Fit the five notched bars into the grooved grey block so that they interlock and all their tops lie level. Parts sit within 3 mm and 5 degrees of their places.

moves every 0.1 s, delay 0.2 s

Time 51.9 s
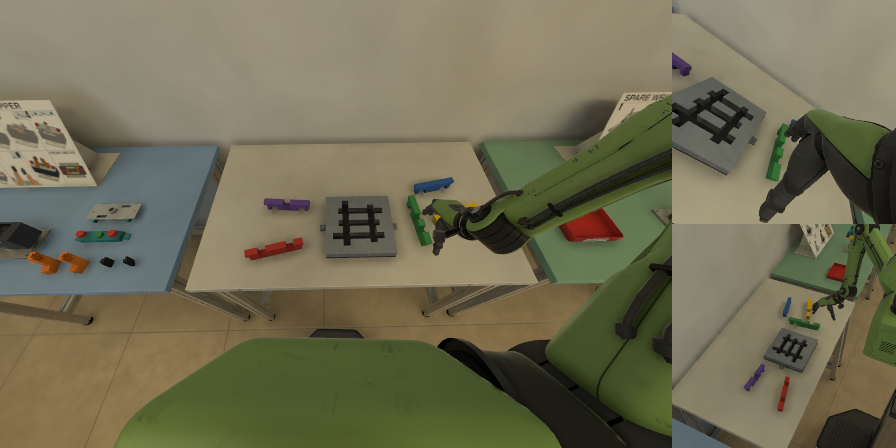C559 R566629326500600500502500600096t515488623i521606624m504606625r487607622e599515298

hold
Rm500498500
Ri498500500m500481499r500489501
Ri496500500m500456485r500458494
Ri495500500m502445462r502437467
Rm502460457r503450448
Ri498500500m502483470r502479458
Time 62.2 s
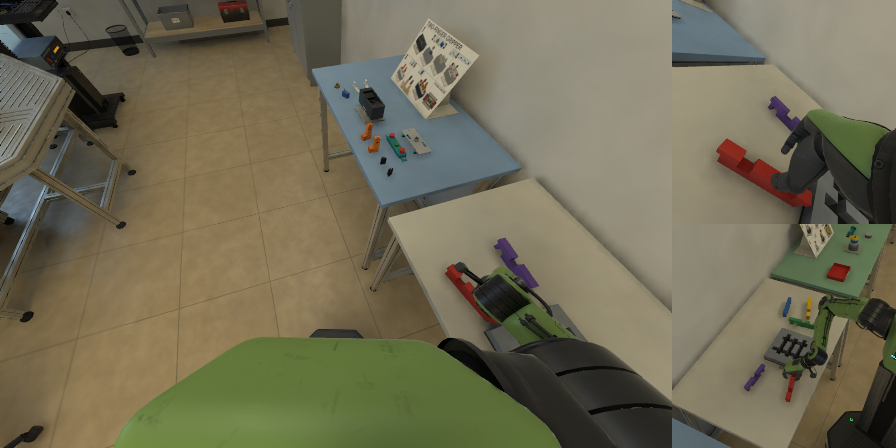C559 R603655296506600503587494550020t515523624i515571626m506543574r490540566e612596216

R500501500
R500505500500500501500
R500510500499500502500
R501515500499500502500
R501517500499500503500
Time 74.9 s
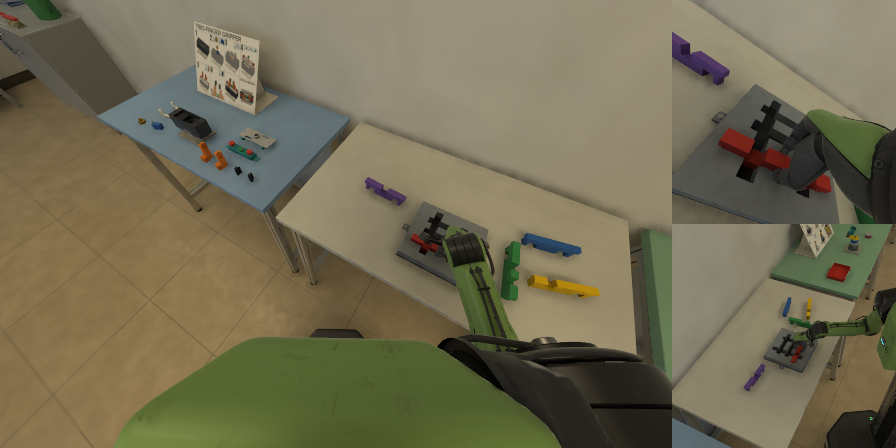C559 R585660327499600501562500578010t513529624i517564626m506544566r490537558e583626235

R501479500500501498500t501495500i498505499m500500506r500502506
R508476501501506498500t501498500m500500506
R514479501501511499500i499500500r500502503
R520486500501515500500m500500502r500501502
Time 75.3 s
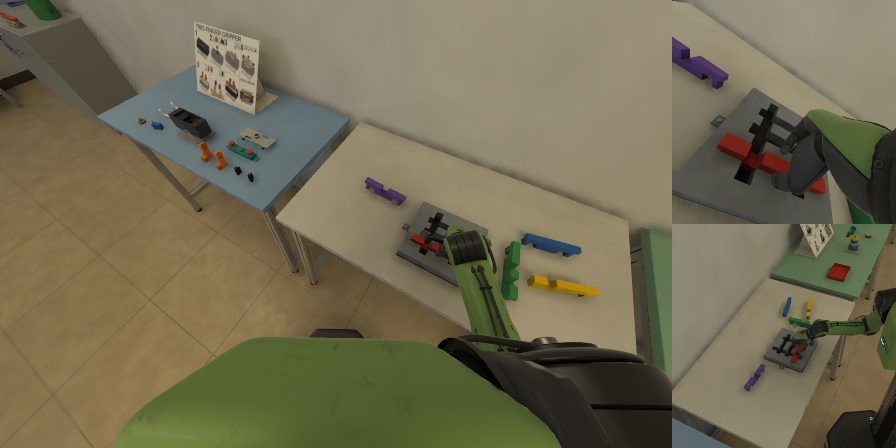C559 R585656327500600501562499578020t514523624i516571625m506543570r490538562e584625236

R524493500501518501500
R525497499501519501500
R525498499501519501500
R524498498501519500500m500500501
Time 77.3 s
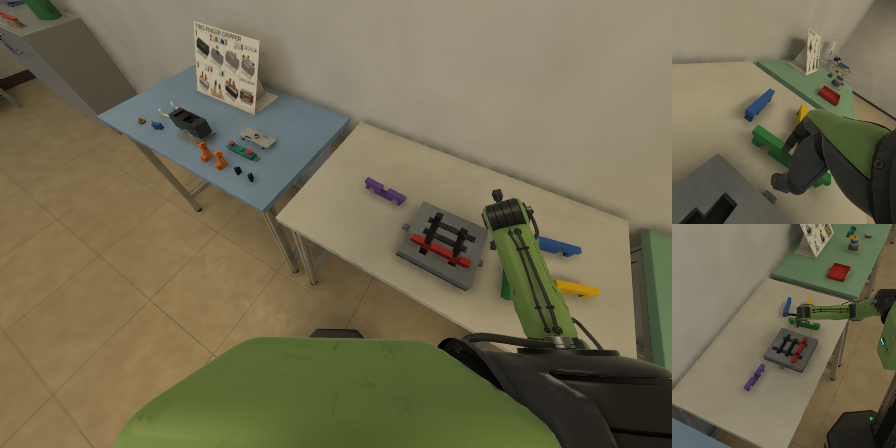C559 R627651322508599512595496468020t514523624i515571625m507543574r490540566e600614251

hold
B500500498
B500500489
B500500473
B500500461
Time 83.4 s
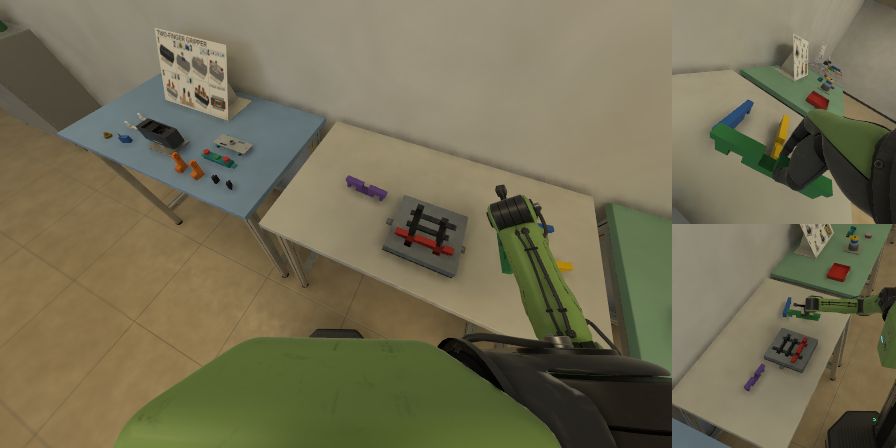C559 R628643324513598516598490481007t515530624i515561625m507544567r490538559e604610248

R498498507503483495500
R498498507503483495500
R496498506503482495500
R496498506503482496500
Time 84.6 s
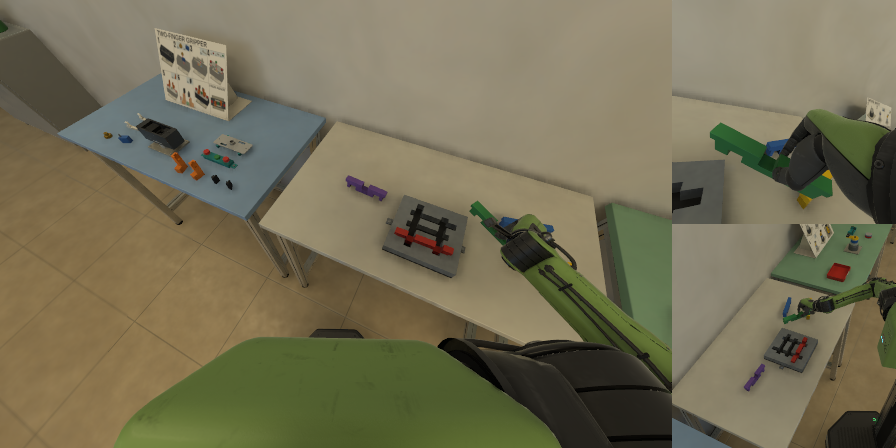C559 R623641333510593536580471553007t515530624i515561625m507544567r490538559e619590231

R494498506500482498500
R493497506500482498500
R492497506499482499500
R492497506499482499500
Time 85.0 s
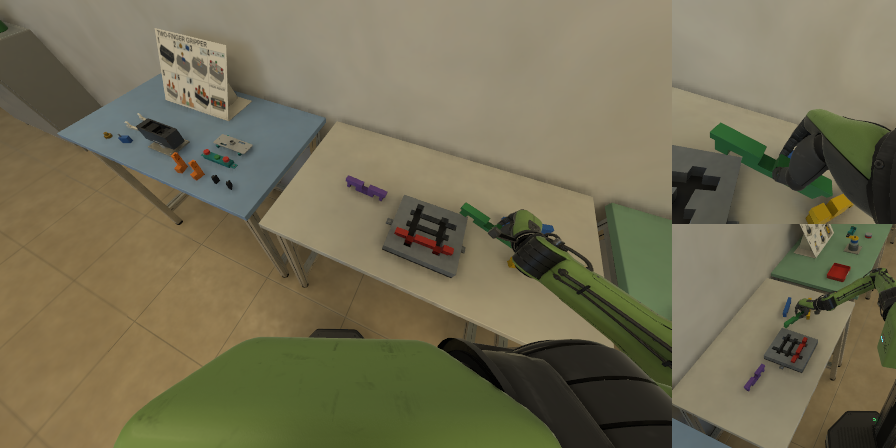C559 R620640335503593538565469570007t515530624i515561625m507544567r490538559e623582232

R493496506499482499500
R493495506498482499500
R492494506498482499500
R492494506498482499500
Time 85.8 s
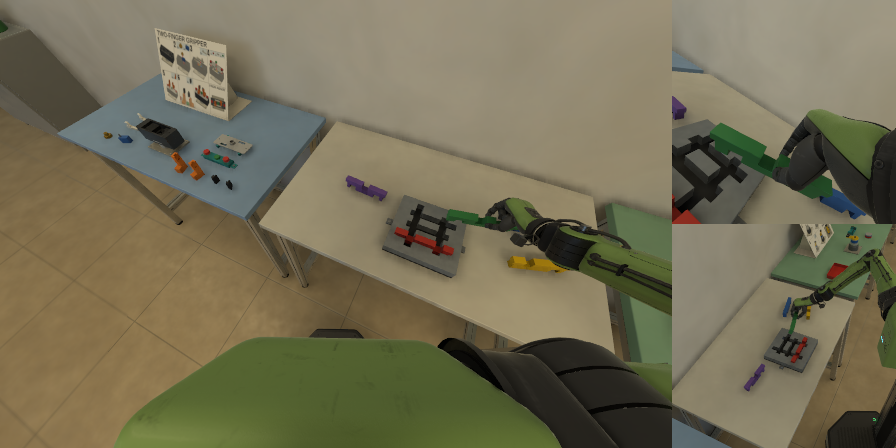C559 R613636340487595530519473594007t515530624i515561625m507544567r490538559e630559242

R493489503496482500500
R492488502496482500500
R492488501496482500500
R492487500496483500500
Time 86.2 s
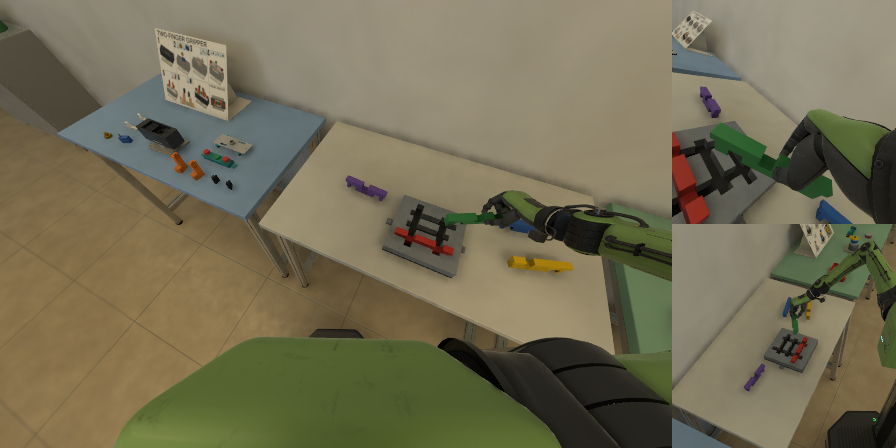C559 R610632341481596521493478597007t515530624i515561625m507544567r490538559e630548250

R493486500496483499500
R493485500496482499500
R493484499495482499500
R492483498495483500500
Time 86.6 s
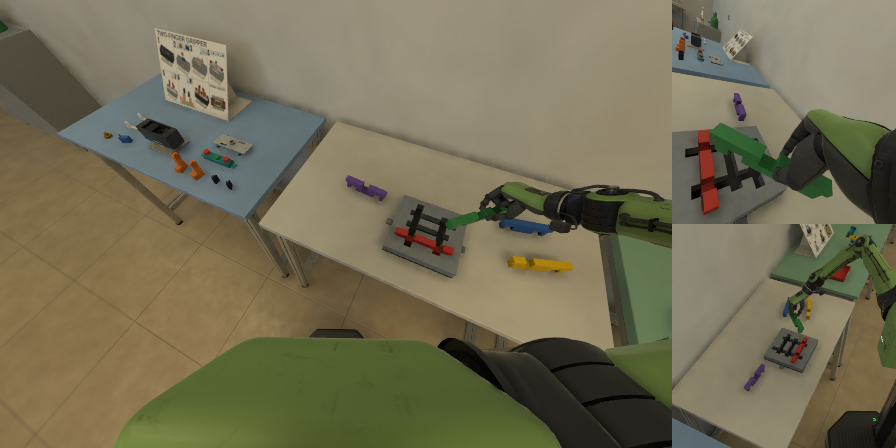C559 R606626340478597508464484592007t515530624i515561625m507544567r490538559e627537260

R492483497495483500500
R493482496495483499500
R493482496495483499500
R493483496495484500500
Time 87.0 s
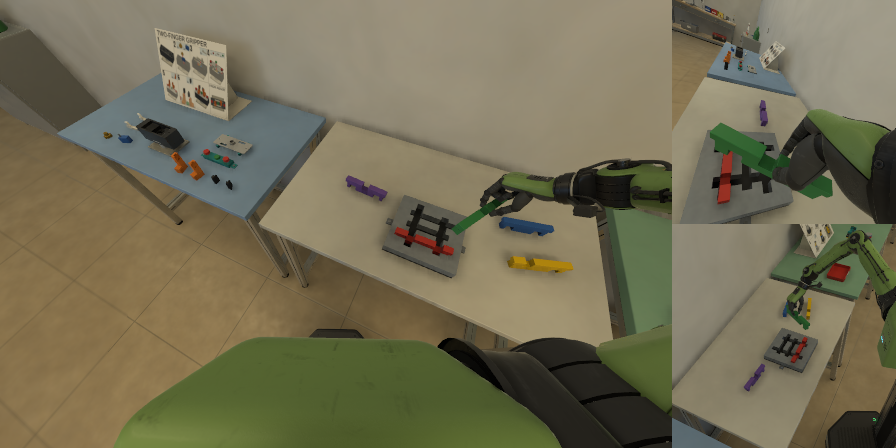C559 R603619339478597495442491581007t515530624i515561625m507544567r490538559e623529268

R493485496495485500500
R495487497496488500500
R496489498497492500500
R498494499498496500500
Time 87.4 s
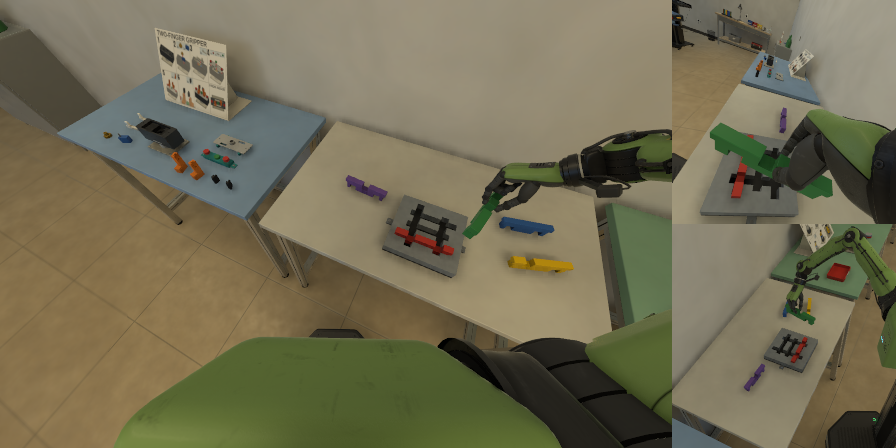C559 R601613337480597485427496568007t515530624i515561625m507544567r490538559e620525273

hold
hold
hold
B500500505
B500500518
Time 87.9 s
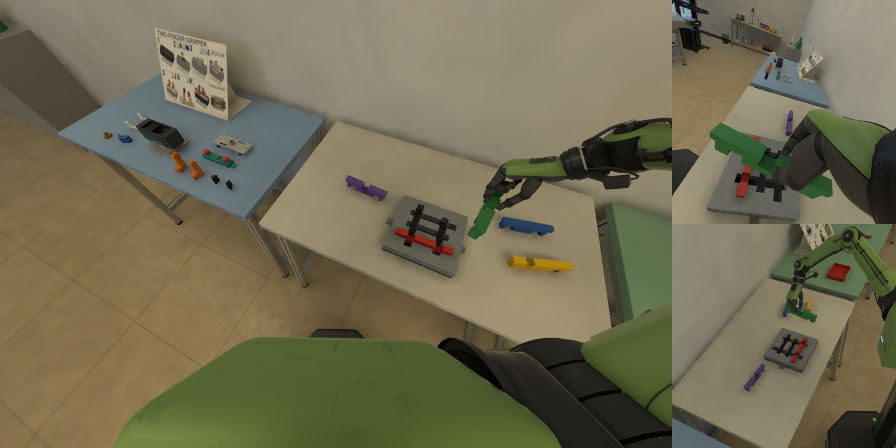C559 R600611336481597482423497564007t515530624i515561625m507544567r490538559e618522276

R499499500 B500500537
R498499501 B500500552
B500500559
R498500501500499499500 B500500557
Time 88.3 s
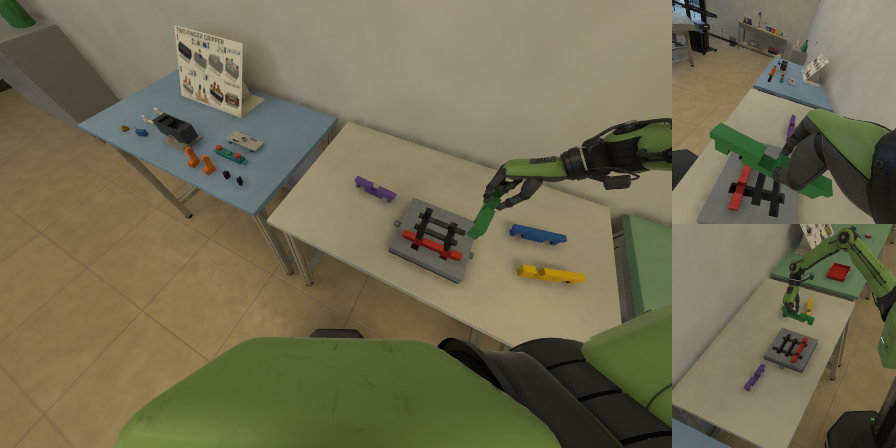C559 R600611336481597482423497564007t515530624i515561625m507544567r490538559e619523274

B500500547
B500500530
B500500512
R502500498500501501500
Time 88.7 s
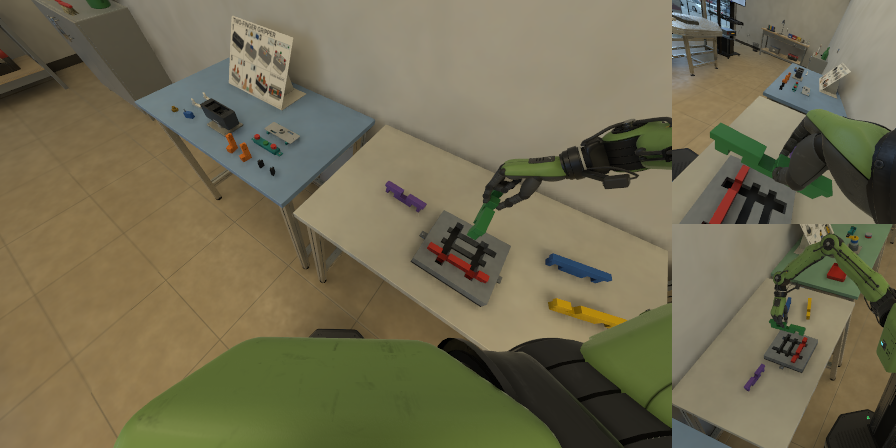C559 R600611336482597482423498563007t515530624i515561625m507544567r490538559e619522275

hold
R501499500
hold
hold
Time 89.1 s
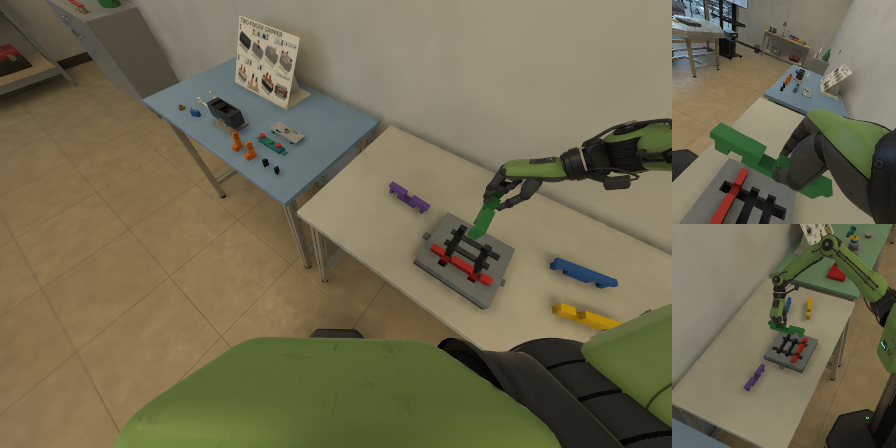C559 R600611336481597482423497564007t515530624i515561625m507544567r490538559e618523276

hold
hold
R500500500
R500504500e500505500
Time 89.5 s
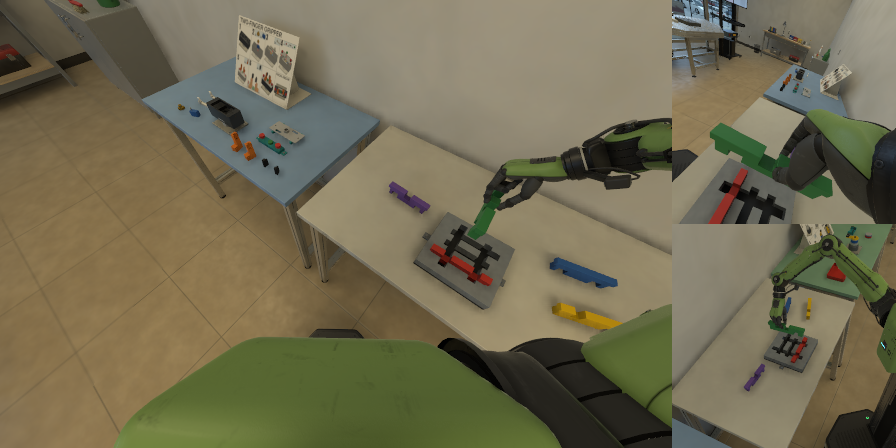C559 R600611336481597482423497564007t515530624i515561625m507544567r490538559e618523276

R499511500e500512500
R500518500e500519500
R500523500e500522500
R500528500e500524501
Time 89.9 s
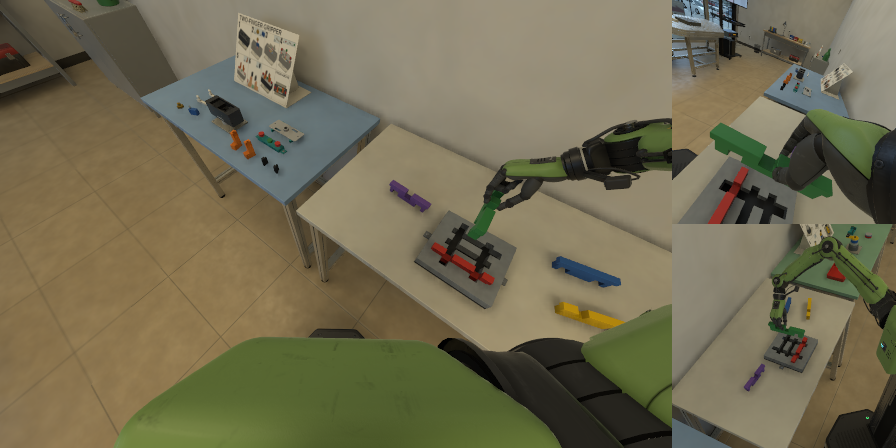C559 R600611336481597482423497564007t515530624i515561625m507544567r490538559e618523276

R499527501e500524501
R499525501e500523500
R500524501e500523500
R500523501e500523500
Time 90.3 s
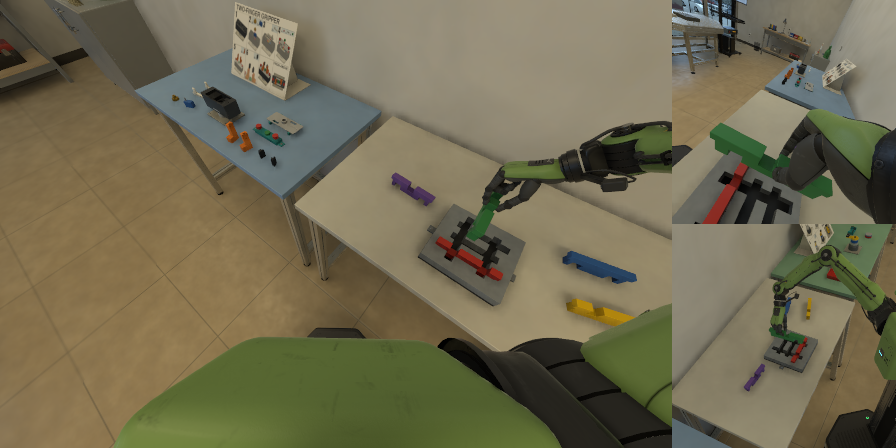C559 R600612336482597482423497564007t515530624i515561625m507544567r490538559e618522276

R500523501e500522500
R500523501e500522500
R500522501e500522500
R499521501e500522500
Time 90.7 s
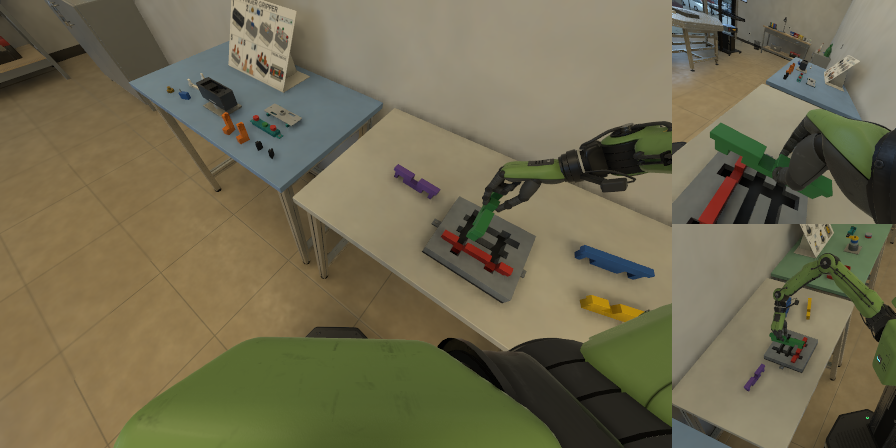C559 R600613336482597482423498564007t515530624i515561625m507544567r490538559e618522276

R499518501e500521500
R500512501e500516500
R500505500
hold
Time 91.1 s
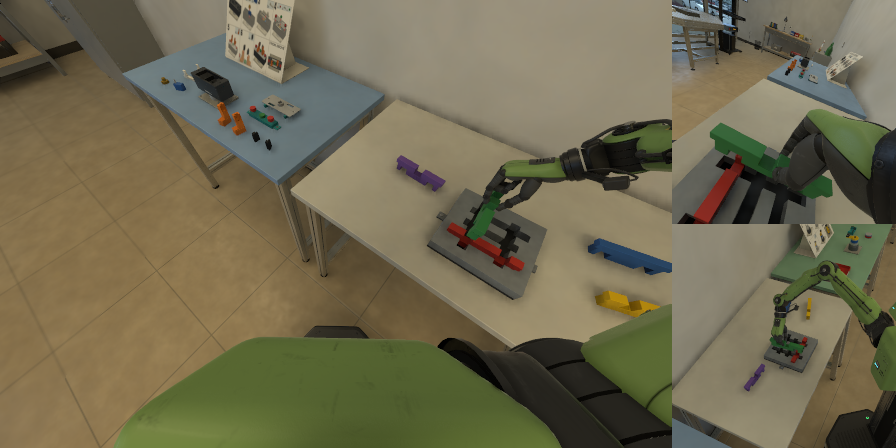C559 R600611336481597482423497564007t515530624i515561625m507544567r490538559e618522276

hold
hold
hold
hold
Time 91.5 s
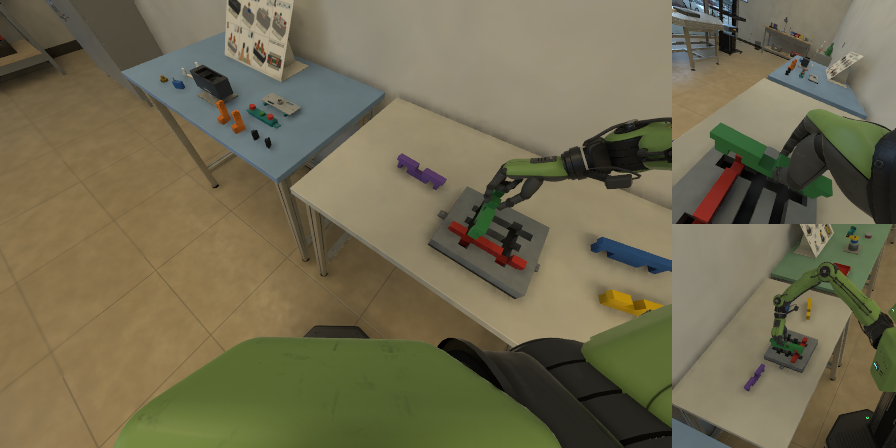C559 R600611336481596482423497564007t515530624i515561625m507544567r490538559e618523276

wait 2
R500503500501500499500
R501506499
R500509498502500499500
R500510499502500498500
R499510499502500498500
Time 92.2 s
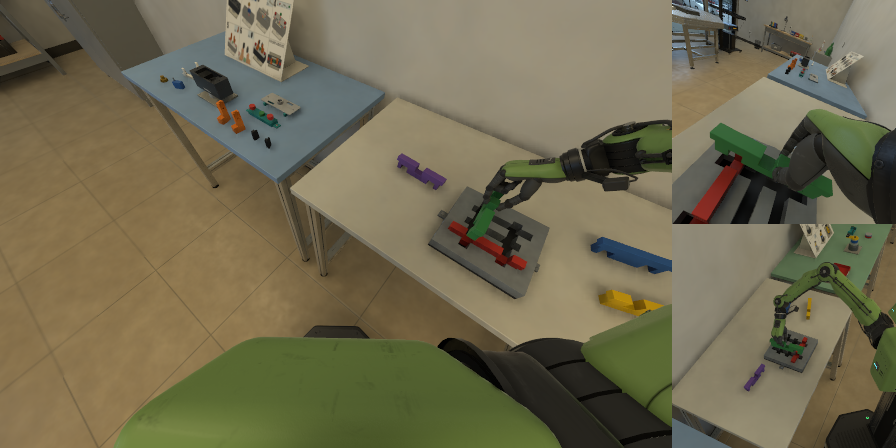C559 R601613336482597483423497564007t515530624i515561625m507544567r490538559e619523276

R498509499501500498500
R499508499501500498500
R499506500501500498500
hold
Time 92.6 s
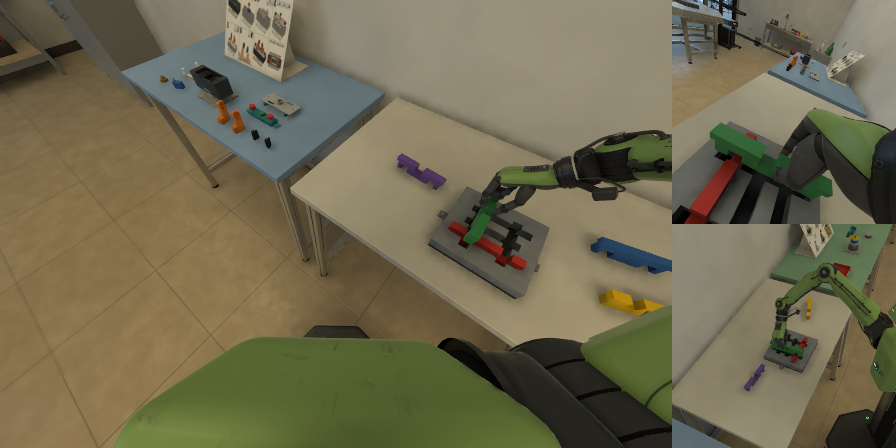C559 R600616336484598485423497564007t515530624i515561625m507544567r490538559e619524276

hold
R500500500
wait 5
R500501500
R499503500500500499500
R499504500501500498500
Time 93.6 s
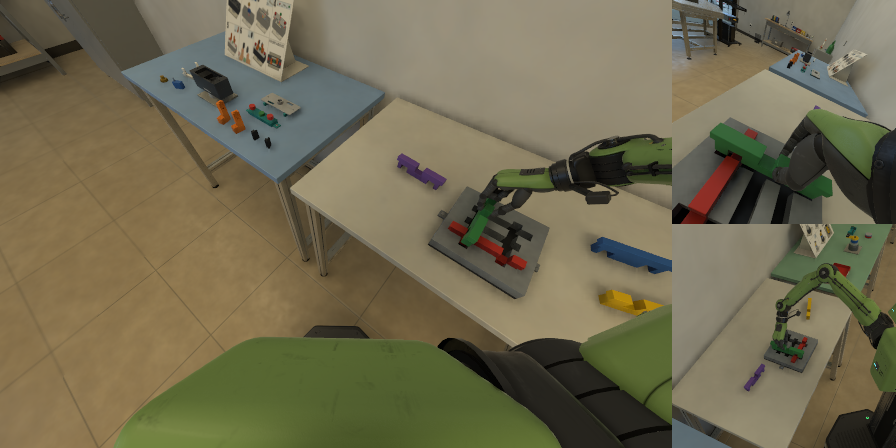C559 R600618336486598486423498564007t515530624i515561625m507544567r490538559e619525276

R499505500
R499505499501500499500
R499505499501500498500
R499505499
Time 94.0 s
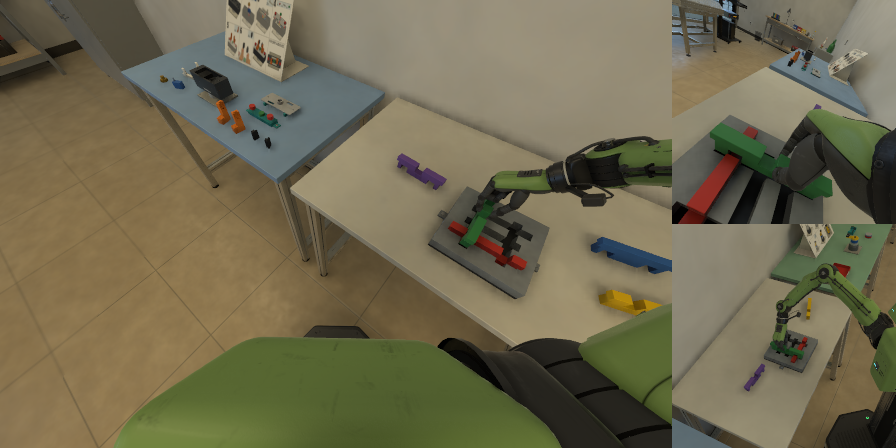C559 R600620336488598487423499564007t515530624i515561625m507544567r490538559e619525276

R499505499501500498500
R499503500
hold
R500500500
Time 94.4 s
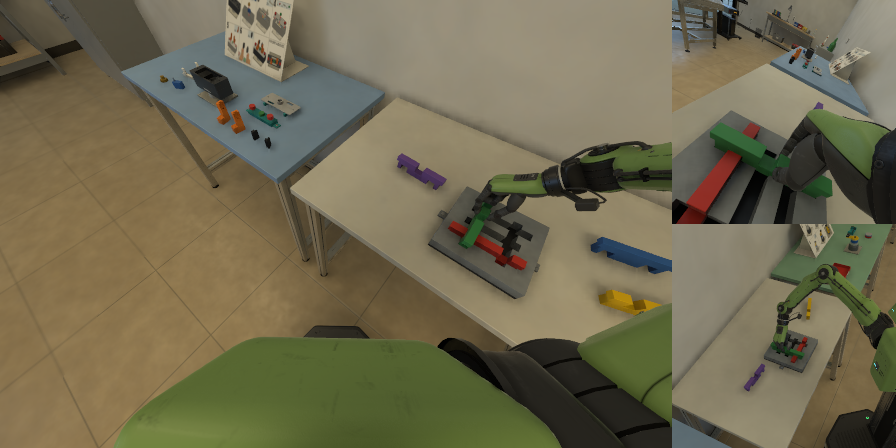C559 R600622335490599488423500564007t515530624i515561625m507544567r490538559e619526277

hold
hold
R500503500e500503500
R500508500e500508500
R500511500e500511501
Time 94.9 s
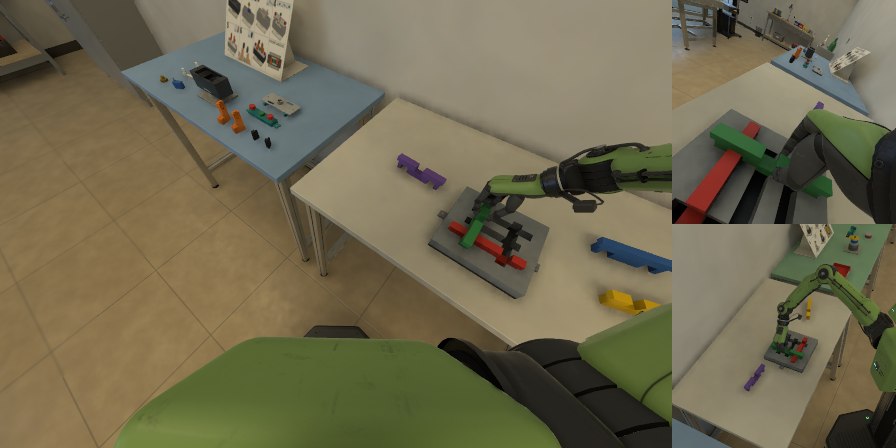C559 R600623335490599488423500564007t515530624i515561625m507544567r490538559e619526277

R500508500e500509501
hold
hold
hold
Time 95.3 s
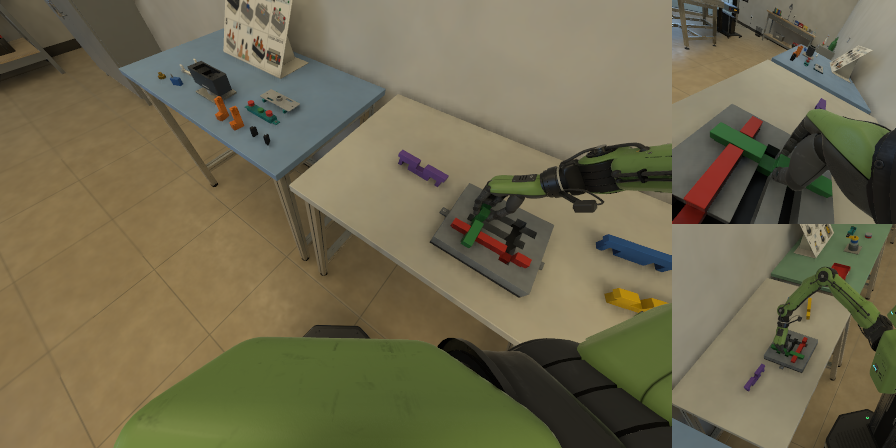C559 R600623335490599488423500564007t515530624i516560625m507544567r490538559e619526277

Rt503522492i504479491
Rt501506498i501494498
Rt500499500i500501500
Rt500498500i499502500
Rt500497500i500503500
R500498501t500496500i500504500
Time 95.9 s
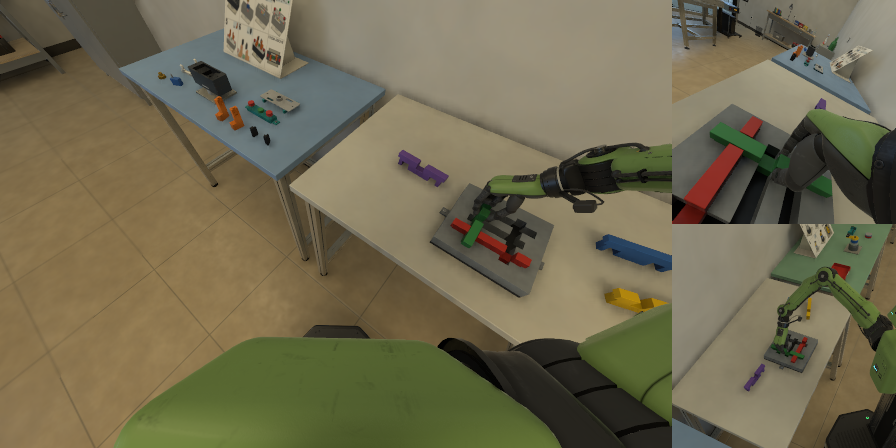C559 R600623335490599488423500564010t515528624i516562625m507544567r490538559e619526277

R500490501499500503500t500493500i500508500m500500502r500501504
R501480502498500506500t500496500
R502475509499503504500r500501504
R503477517501507500500m499500505r500502504
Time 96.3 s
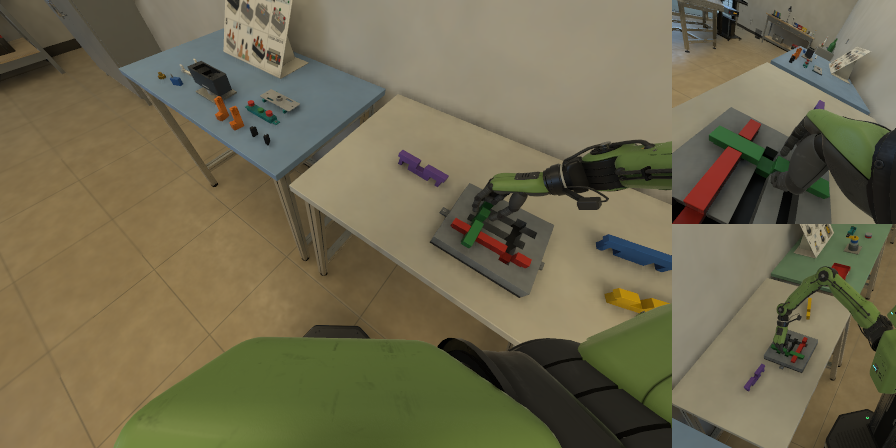C559 R600620336488598487423498564018t515523624i515569625m507543568r490538561e619525276

R504485524504510495500t500501500m499500505
R506493527506512492500m500500504r500501502
R506497527507513490500
R507499526508513490500m500500501
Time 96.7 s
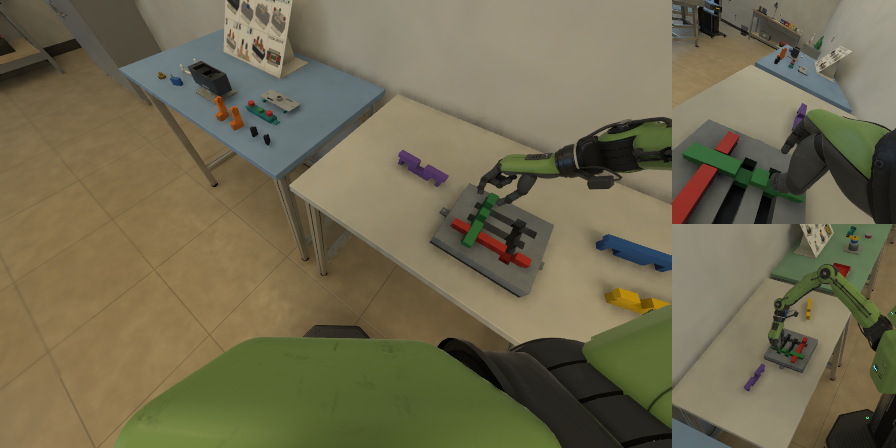C559 R602612344489599492430498572020t515522624i515572625m506543573r490540565e618522276

R507499525508513490500
R507499524508513490500
R507500522508512490500
R508500521508512490500
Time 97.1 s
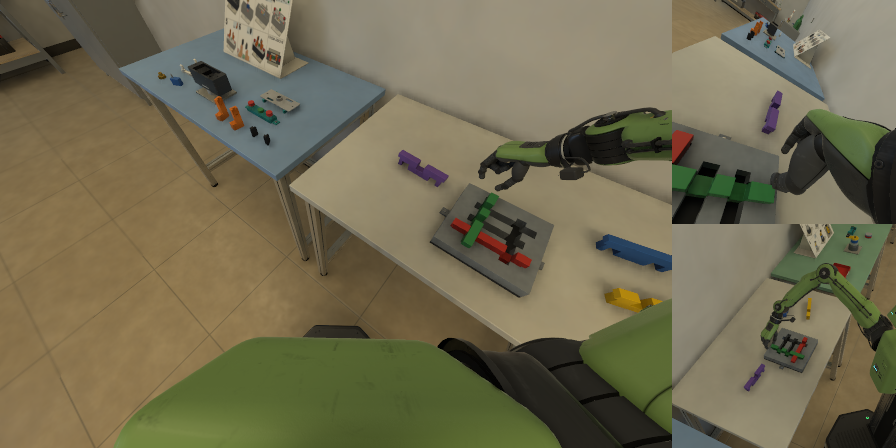C559 R606611355503600503445499584020t515523624i515572625m506543574r490540566e615518278

R508501520508512490500
R508502518508512490500
R507503515508511490500
R507504513507510491500
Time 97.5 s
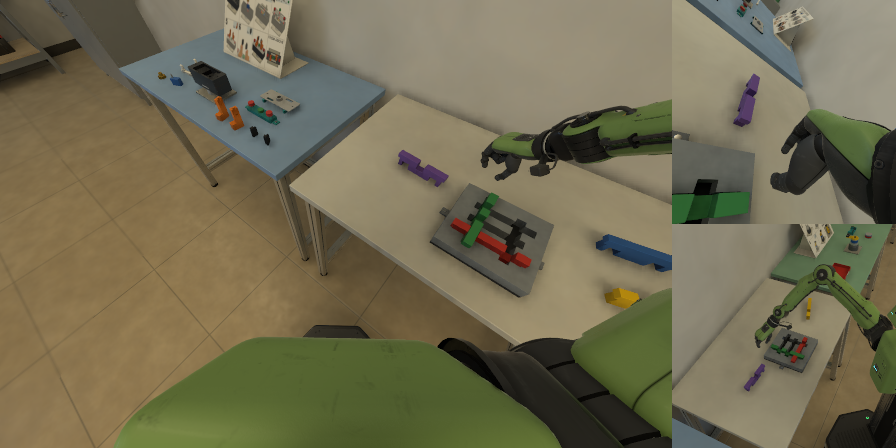C559 R610612365522597513463496593020t515523624i515572625m506543574r490540566e610515285

R506504510506508493500
R504504506504506495500
R502503502503503497500
R501501500
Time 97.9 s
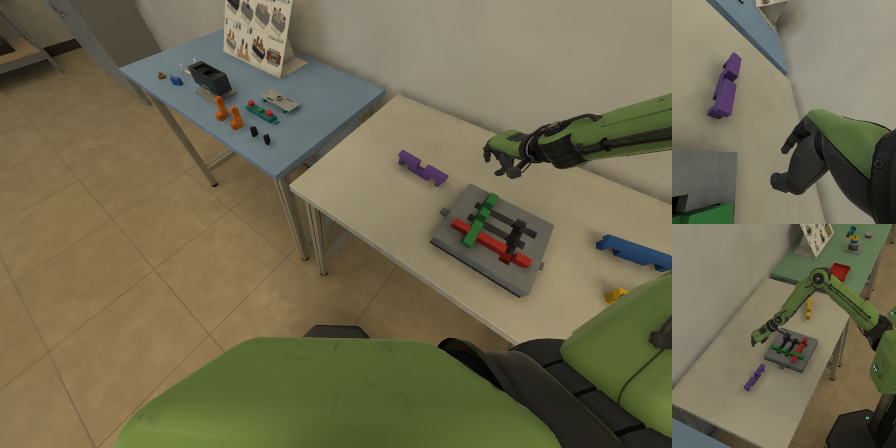C559 R613613369533593518473491596020t515523624i515572625m506543574r490540566e607515289

hold
hold
B500500499
B500500493
B500500481
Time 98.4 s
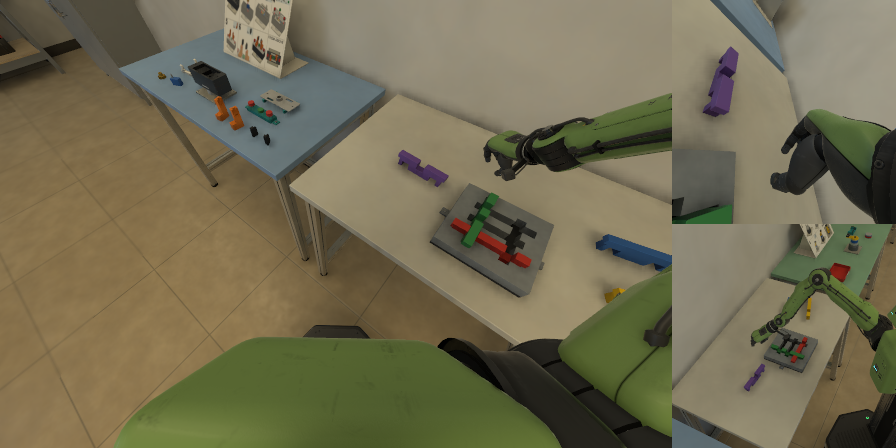C559 R614614370535592518475490596020t515523624i515572625m506543574r490540566e606516290

B500500467
R501500499 B500500454
R502500498 B500500443
B500500434
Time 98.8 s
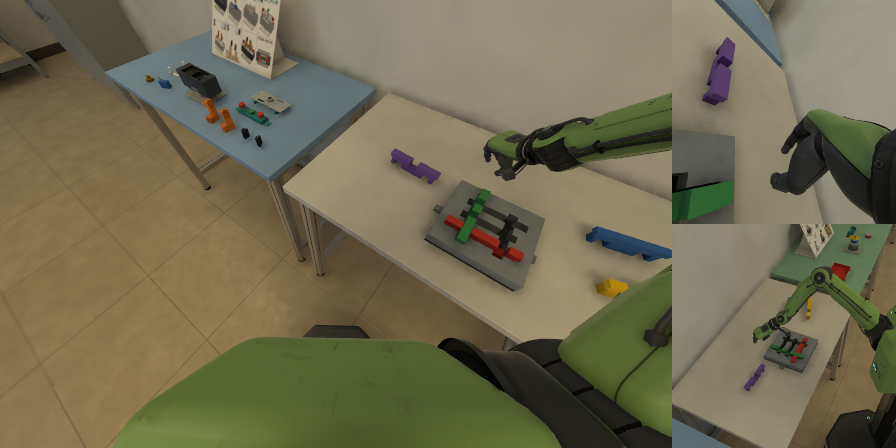C559 R614614370535592518475490596020t515523624i515572625m506543574r490540566e607516288

B500500428
B500500425
B500500423
R500500500 B500500425
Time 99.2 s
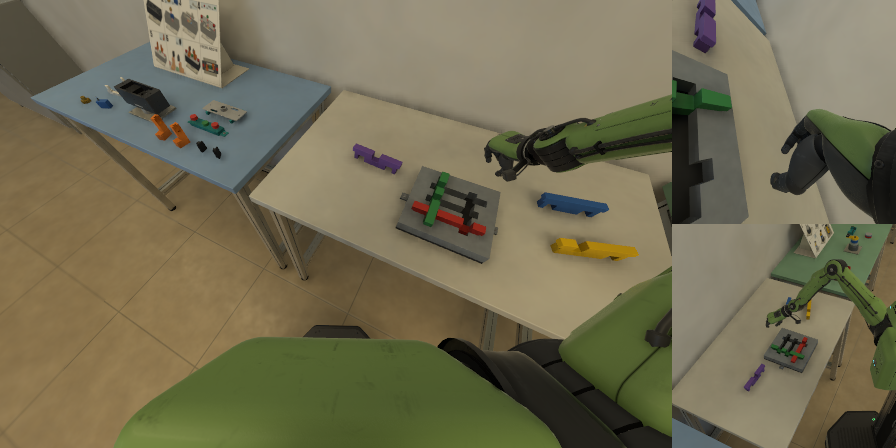C559 R614614369535592518475490596020t515523624i515572625m506543574r490540566e606516290

B500500429
B500500436
B500500445
R499500501 B500500455
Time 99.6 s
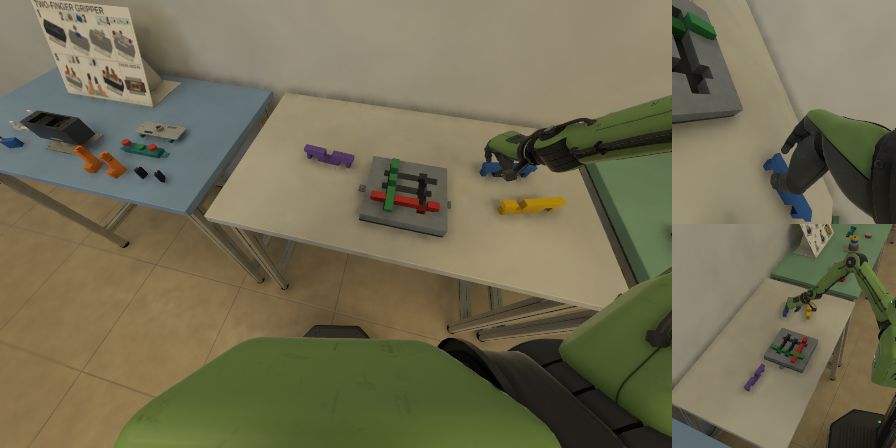C559 R614614369535592518475490596020t515523624i515572625m506543574r490540566e608516287

R498500501 B500500467
B500500481
R498500501
R498500502
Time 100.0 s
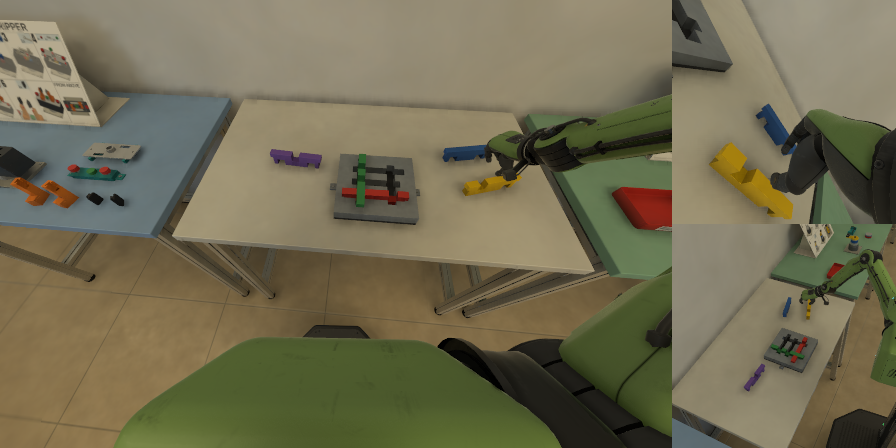C559 R614614370535592518475490596020t515523624i515572625m506543574r490540566e606516290

hold
hold
hold
hold
